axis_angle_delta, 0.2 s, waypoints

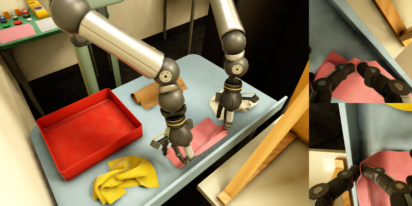R 741 -85 83, 34 0 -94, -94 0 -34, 0, tips 0 -9 144, 23 77 145, 0 8 146, -23 78 145. L 727 149 73, 25 -20 -95, 64 -70 32, 0, tips 0 4 145, 23 -77 145, 0 -11 149, -23 -78 145. Base. Camera 984 -375 714, -58 41 -70, 60 80 -2

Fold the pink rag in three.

right position: 0.0 0.0 -0.2; rotation: -0.83 -0.55 0.01 0.1; gripper: 0.1; thumb: 0.0 0.9 -0.4; index: 0.0 0.1 0.0; middle: 0.0 -1.3 -0.6; ring: 0.0 0.0 0.0
left position: -0.1 0.0 -0.4; rotation: 0.60 -0.14 -0.78 8.9; thumb: 0.0 -1.0 -0.5; index: 0.0 0.0 0.0; middle: 0.0 2.0 -1.0; ring: 0.0 0.0 0.0
base: 0.0 0.0 0.0
